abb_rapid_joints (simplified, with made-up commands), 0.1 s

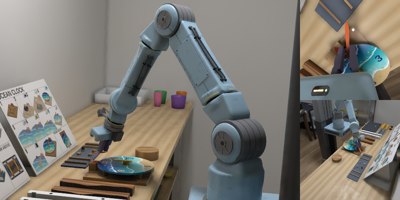R joints 43 37 9 116 125 -6 56, 496 -314 79, 34 -24 -91, -57 -82 0, 13. Torso joints 507. Base. Camera 118 1311 534, 14 -98 -17, -99 -15 5
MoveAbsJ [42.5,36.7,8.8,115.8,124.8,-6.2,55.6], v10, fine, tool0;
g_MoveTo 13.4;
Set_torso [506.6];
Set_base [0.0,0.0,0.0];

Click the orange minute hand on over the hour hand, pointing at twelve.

MoveAbsJ [45.3,34.4,7.2,122.0,113.7,6.0,46.1], v300, fine, tool0;
g_MoveTo 0.2;
Set_base [0.0,-0.2,0.0];
